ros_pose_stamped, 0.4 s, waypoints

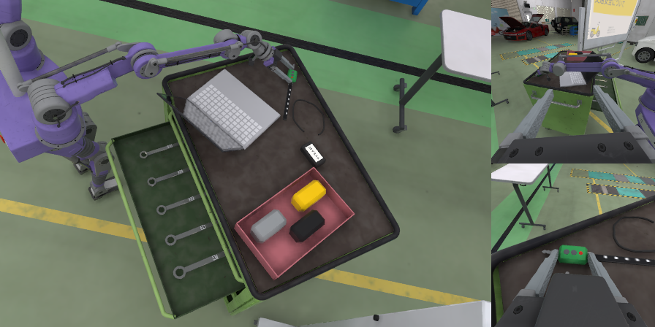R 851 -423 919, 57 -56 -60, -70 -71 0, 59. L 502 113 1222, 6 -95 -31, -99 -9 10, 80. Camera -31 -1056 2209, 34 27 -90, 81 -56 14
right_pose: {position: {x: 0.8507, y: -0.4228, z: 0.9186}, orientation: {x: 0.826, y: -0.340, z: 0.415, w: 0.170}}
right_gripper: {position: 0.0589}
left_pose: {position: {x: 0.5022, y: 0.1133, z: 1.2218}, orientation: {x: 0.617, y: -0.523, z: 0.407, w: 0.424}}
left_gripper: {position: 0.0800}

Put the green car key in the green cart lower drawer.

right_pose: {position: {x: 0.8443, y: -0.4215, z: 0.9568}, orientation: {x: 0.826, y: -0.341, z: 0.415, w: 0.170}}
right_gripper: {position: 0.0493}
left_pose: {position: {x: 0.5021, y: 0.1133, z: 1.2220}, orientation: {x: 0.617, y: -0.523, z: 0.407, w: 0.424}}
